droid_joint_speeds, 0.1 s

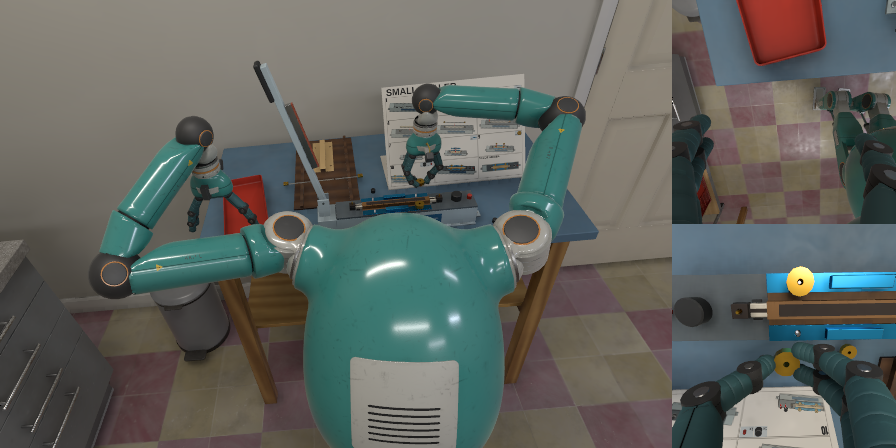R joints 135 58 -79 109 113 -91 -19, 439 -66 106, -1 1 -100, -17 98 1, 14, tips 0 -16 145, 12 15 146, -12 15 146. L joints 127 147 -55 137 -45 115 -60, 183 404 173, 0 0 -100, 0 -100 0, 126, tips 0 75 145, 12 -74 147, -12 -74 147. Torso joints 356. Base. Camera -554 28 826, 74 11 -66, 8 -99 -8

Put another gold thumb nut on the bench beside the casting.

[-0.34, 0.04, -0.12, -0.10, -0.32, 0.18, -0.15, 1.00, 0.000, 0.000, 0.000, 0.000, 0.000, 0.000, 0.000, 0.000, 0.000, 0.00, 0.00, -0.01, 0.00, -0.01, 0.00, -0.01, 0.00, 0.000, 0.000, 0.000, 0.000, 0.000, 0.000, 0.000, 0.000, 0.000, 0.000, 0.000, 0.000, 0.00]
